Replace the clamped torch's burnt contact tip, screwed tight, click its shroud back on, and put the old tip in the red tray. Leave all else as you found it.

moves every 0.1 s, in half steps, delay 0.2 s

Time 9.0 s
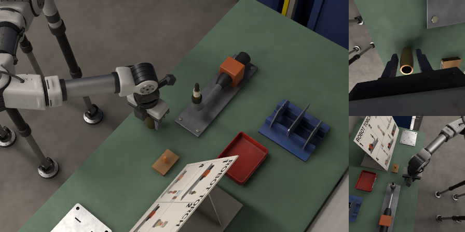C560 R474815425500600500582500443044e386740407

R499436498
R502424499500502500500
R510414500500510500500
R517408502500518500496
R532410505501522502500
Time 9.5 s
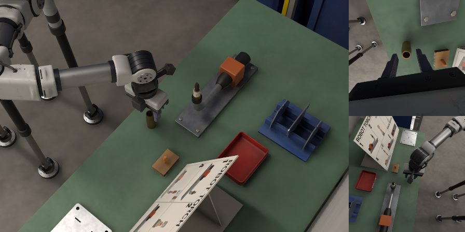C560 R474800425500600500581500441044e384733408

R549416507501524502493
R566428509500524500500
R576436511500522500496
R582446514500522500500e583484524
R585456514500522500497
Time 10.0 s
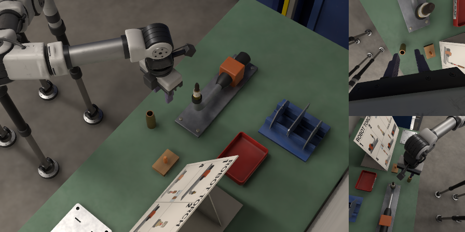C560 R487777427500600500567500426033e394722413

R578474512500524500500
R567494511498524501500
R541516506499516498500
R514532502
R499538498
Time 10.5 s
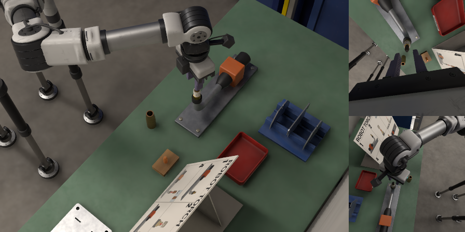C560 R507770431499600500550501413030e416719420

R497534500
R500520500
hold
hold
R500500500500500500470
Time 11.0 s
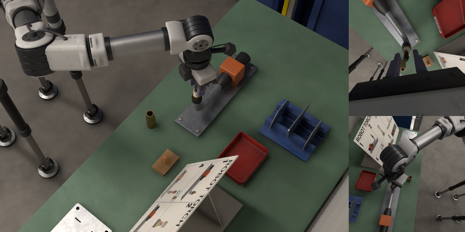C560 R508777431500600500549500413030e417722419

hold
hold
hold
hold
hold
hold
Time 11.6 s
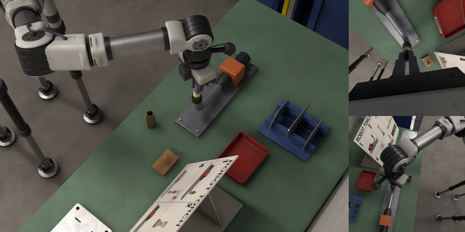C560 R507777431500600500549500413010e417722419

hold
R502500499500454500500
R500500500500408500500
R500500500500390500500
R500500500499388498500
R500500500499388498500
R500500500500390500500
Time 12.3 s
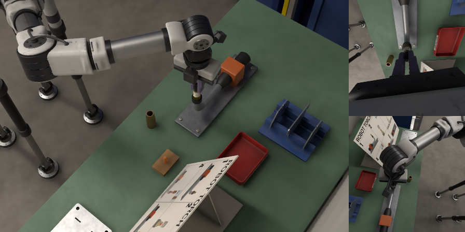C560 R508777431500600500592500460010e417725418

R500500500499390498500
R500500500499390498500
R500500500500390500500
R500500500502390499500
R500500500500390497500
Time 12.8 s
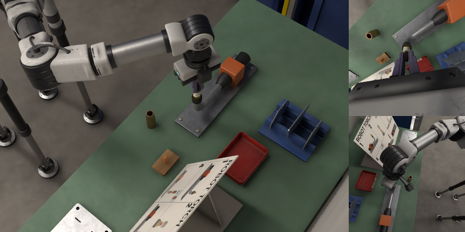C560 R508777431500600500581501559010e418731416

R500500500499390498500
R500498500499390498500
R500498500500390497500
R500498500502390499500
R500498500500390500500
